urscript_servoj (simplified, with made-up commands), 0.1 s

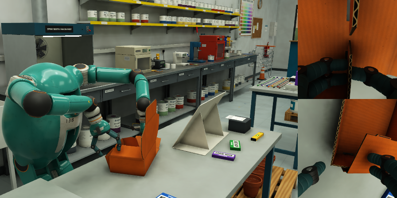R joints 88 63 -83 134 60 -71 74, 400 -116 900, 34 14 -93, 86 36 37, 68, tips 0 -44 144, 12 39 145, -12 43 145. L joints 91 48 -88 95 80 -70 -15, 502 125 834, 12 2 -99, -9 100 0, 0, tips 0 9 128, 12 -6 129, -12 -6 129. Torso joints 468. Base. Camera 990 -1254 1438, -33 92 -23, 94 34 1
right: servoj([1.5395, 1.0934, -1.4407, 2.3321, 1.0544, -1.2434, 1.2847])
right: rq_move(118)
right: set_thumb([0.000, -0.044, 0.144])
right: set_index([0.012, 0.039, 0.145])
right: set_middle([-0.012, 0.043, 0.145])
left: servoj([1.5797, 0.8379, -1.5400, 1.6654, 1.3887, -1.2161, -0.2666])
left: rq_move(255)
left: set_thumb([0.000, 0.009, 0.128])
left: set_index([0.012, -0.006, 0.129])
left: set_middle([-0.012, -0.006, 0.129])
set_torso([0.468])
set_base([0.000, 0.000, 0.0000])

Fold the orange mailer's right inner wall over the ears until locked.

right: servoj([1.5167, 1.0344, -1.4310, 2.3498, 0.9507, -1.3324, 1.5012])
right: rq_move(116)
right: set_thumb([0.000, -0.043, 0.144])
right: set_index([0.012, 0.041, 0.145])
right: set_middle([-0.012, 0.044, 0.146])
left: servoj([1.5697, 0.8334, -1.5481, 1.6614, 1.3837, -1.2109, -0.2663])
left: set_thumb([0.000, -0.002, 0.121])
left: set_index([0.012, 0.004, 0.125])
left: set_middle([-0.012, 0.003, 0.125])
